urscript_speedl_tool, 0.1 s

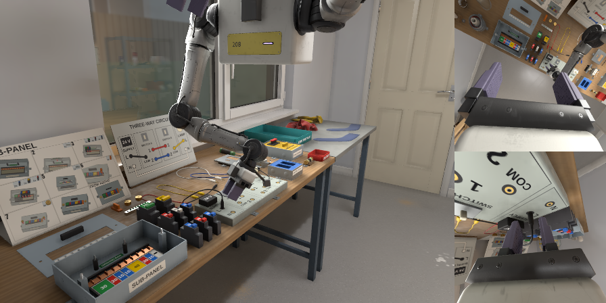R 10 457 985, -50 84 -22, 40 0 -92, 32. L -93 -111 776, -42 89 15, 32 0 95, 94. Base. Camera 1336, 0 29 96, 100 0 0

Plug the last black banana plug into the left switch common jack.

speedl(in_tool([-0.052, -0.021, -0.126, -0.11, 0.50, -0.25]), a=5) # right
rq_move(169) # right
speedl(in_tool([0.000, 0.000, 0.000, 0.00, 0.00, 0.00]), a=5) # left
rq_move(0) # left
set_base([0.000, 0.000, 0.00])
